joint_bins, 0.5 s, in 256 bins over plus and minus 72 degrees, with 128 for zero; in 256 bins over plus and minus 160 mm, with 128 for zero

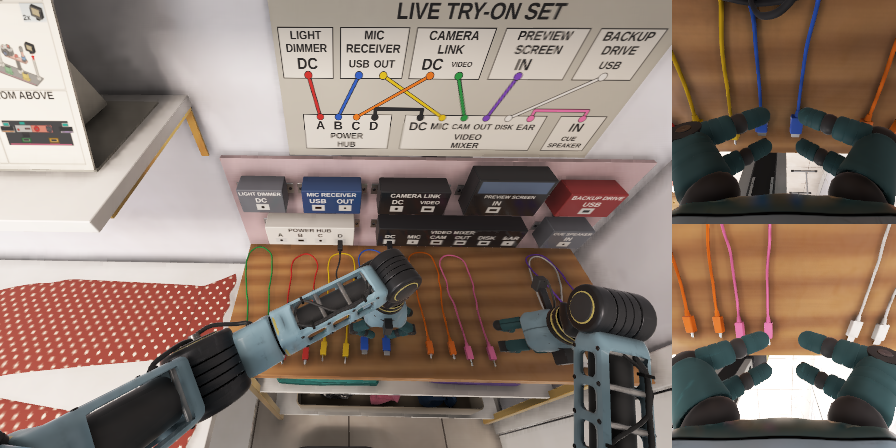R joints -16 9 23 127 18 -104 77, 340 -368 81, 18 0 -98, 0 -100 0, 24, tips 19 -20 109, 19 20 109, -19 20 109, -19 -20 109. L joints 35 -8 -64 73 29 -96 153, 379 -96 35, -2 1 -100, -1 -100 -1, 23, tips 19 20 109, 19 -20 109, -19 -20 109, -19 20 109. Torso joints 833. Base. Head 0 49. Camera 131 -2 671, 66 0 -75, 0 -100 0

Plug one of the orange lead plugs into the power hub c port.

128 128 129 128 129 128 128 55 128 128 128 128 128 128 128 128 128 128 128 128 128 127 128 127 128 128 128 53 128 128 128 128 128 128 128 128 128 128 128 128 128 127 84 128 128 128
